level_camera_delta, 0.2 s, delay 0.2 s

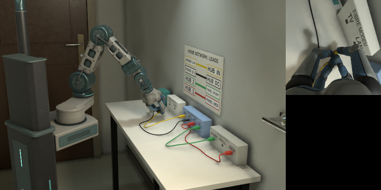R 90 624 1856, 40 85 35, 66 0 -75, 11, tips 0 -14 157, 27 0 158, 0 16 160, 12 0 137. Base. Camera 666, 0 28 96, 100 0 0

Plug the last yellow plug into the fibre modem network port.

R500500500500500500489t500505498i487500499m500488492r499500500 B500500500
